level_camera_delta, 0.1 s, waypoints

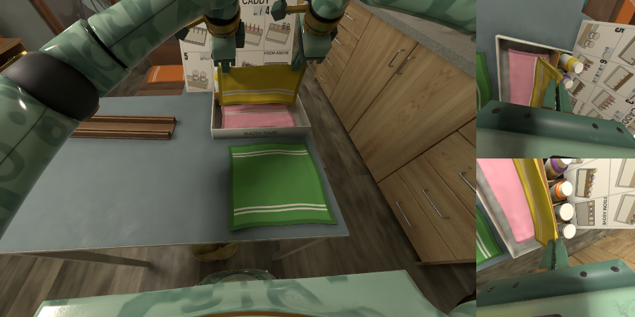R 159 229 474, -3 89 45, -5 -45 89, 4. L -34 227 463, -2 89 46, -5 -46 89, 4. Base. Head -4 55. Camera 411, 0 82 57, 100 0 0

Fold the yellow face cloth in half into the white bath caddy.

R499517530494500500498 L499516531501500500498 B500500500 E501500
